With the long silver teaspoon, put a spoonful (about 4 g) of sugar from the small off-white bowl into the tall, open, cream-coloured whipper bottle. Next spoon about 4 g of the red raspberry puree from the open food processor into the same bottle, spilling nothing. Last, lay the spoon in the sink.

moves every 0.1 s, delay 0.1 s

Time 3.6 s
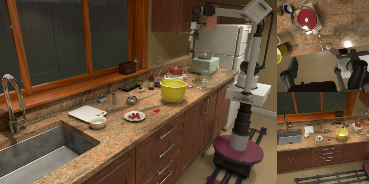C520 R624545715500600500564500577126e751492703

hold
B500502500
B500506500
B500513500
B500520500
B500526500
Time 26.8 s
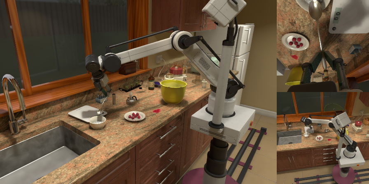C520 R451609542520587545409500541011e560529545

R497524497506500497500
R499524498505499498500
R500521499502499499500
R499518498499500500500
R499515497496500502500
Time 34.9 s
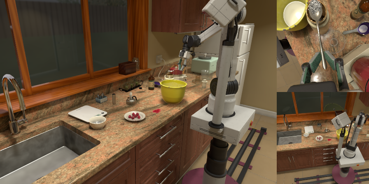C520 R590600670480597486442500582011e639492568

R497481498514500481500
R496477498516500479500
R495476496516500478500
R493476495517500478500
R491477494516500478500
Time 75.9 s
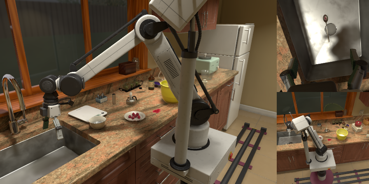C520 R396630462493599491425500567126e510509475

hold
hold
hold
hold
hold
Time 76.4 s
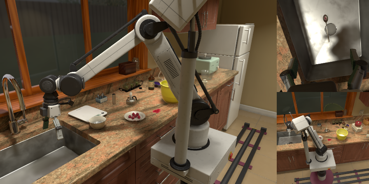C520 R396630462493599491425500567126e510509475

hold
hold
hold
hold
hold
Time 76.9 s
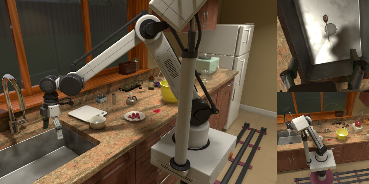C520 R396630462493599491425500567126e510509475

hold
hold
hold
hold
hold
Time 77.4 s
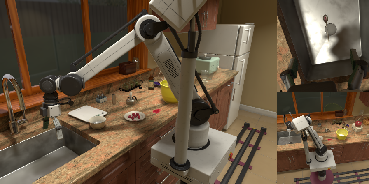C520 R396630462493599491425500567126e510509475

done
